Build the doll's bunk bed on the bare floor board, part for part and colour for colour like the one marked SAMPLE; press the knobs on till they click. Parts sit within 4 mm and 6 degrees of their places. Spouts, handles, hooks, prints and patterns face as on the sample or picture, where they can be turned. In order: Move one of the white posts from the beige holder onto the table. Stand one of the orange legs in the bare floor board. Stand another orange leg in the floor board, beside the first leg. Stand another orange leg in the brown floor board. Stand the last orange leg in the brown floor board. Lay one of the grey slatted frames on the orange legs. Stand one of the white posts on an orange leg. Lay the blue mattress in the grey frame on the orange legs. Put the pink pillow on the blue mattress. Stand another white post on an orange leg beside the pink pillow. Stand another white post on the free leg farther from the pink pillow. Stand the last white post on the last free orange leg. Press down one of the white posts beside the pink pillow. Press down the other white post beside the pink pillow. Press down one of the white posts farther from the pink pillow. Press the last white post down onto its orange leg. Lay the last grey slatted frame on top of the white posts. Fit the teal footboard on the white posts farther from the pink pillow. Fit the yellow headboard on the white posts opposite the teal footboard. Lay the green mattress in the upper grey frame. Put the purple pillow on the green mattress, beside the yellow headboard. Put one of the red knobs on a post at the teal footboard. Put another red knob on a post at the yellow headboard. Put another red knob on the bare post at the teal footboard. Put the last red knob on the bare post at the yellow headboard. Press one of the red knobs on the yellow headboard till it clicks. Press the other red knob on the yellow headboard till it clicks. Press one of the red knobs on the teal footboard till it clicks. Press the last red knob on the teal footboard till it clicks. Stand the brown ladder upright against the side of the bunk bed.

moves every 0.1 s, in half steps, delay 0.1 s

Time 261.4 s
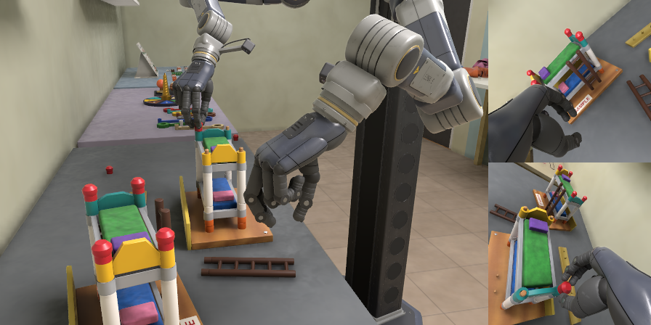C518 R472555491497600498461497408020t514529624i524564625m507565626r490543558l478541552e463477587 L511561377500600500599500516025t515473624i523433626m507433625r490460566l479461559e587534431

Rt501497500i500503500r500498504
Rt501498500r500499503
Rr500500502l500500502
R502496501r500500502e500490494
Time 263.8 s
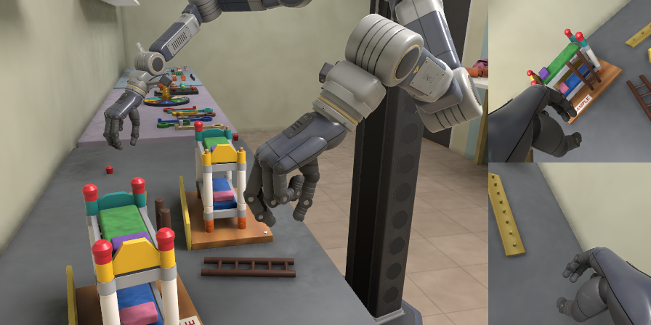C518 R412582536500600499433499426032t515523624i524570625m507570626r490541566l478539559e471493609 L511561377500600500599500516025t515473624i523433626m507433625r490460566l479461559e587534431

R434538551500510500500
R448534542500508500500
R468528528502506501500
R485524514e499520480
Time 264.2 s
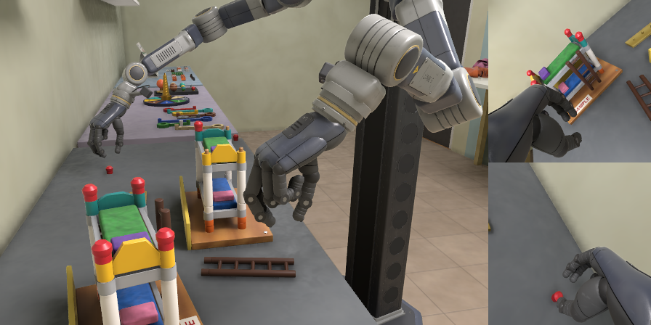C518 R399591546500600499428500431032t515523624i524570625m507570626r490541566l478539559e473505606 L511561377500600500599500516025t515473624i523433626m507433625r490460566l479461559e587534431

R497514503e496508486
hold
hold
hold
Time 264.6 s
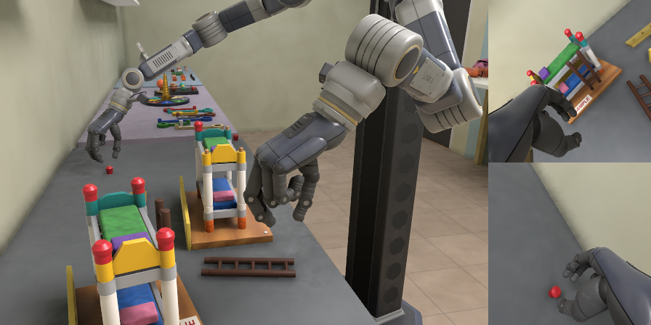C518 R398594547500600500427500431032t515523624i524570625m507570626r490541566l478539559e473506604 L511561377500600500599500516025t515473624i523433626m507433625r490460566l479461559e587534431

hold
hold
hold
R501496498
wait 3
